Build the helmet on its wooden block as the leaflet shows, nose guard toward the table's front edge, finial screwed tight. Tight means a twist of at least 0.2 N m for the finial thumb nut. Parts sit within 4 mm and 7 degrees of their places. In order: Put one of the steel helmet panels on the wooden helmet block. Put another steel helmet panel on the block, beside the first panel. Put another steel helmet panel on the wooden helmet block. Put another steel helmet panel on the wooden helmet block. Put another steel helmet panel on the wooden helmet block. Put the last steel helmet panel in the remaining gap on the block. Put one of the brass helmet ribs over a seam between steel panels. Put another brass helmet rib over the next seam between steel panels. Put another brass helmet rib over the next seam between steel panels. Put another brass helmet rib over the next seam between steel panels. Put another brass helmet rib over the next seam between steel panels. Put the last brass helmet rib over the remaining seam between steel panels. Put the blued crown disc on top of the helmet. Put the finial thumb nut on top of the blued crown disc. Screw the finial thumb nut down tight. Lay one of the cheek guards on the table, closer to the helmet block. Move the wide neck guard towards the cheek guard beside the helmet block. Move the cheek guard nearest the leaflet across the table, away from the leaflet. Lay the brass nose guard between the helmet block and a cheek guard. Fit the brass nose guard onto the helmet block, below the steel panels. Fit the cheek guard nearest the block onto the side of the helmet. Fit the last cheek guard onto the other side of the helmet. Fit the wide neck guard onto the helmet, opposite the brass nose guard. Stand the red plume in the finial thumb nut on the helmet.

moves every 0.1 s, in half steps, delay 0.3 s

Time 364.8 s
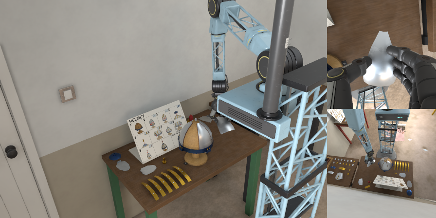C529 R582749657513597523595481526045t500466675i530519674m500535678r470541678e569566638

R460442401516512492500
R451446401517510494500
R446450405517510495500
R438458405520510497500
R430466407521512501500
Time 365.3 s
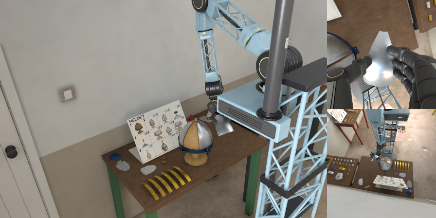C529 R574733632523591534595471513045t500466675i530519674m500535678r470541678e548555622

R420476409526512504500
R414486417531514506500
R409502429537514509500
R404514442542516512500
R409526462549518512500
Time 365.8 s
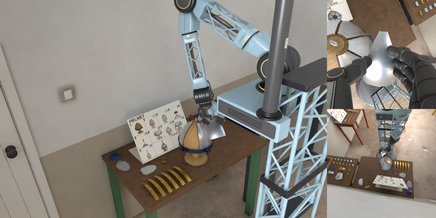C529 R557722608527583548596470498045t500466675i530519674m500535678r470541678e526552599

R418534478553520511500
R432540493552520507500
R447542502549520506500
R466534505540516502500
R481526505529512501500
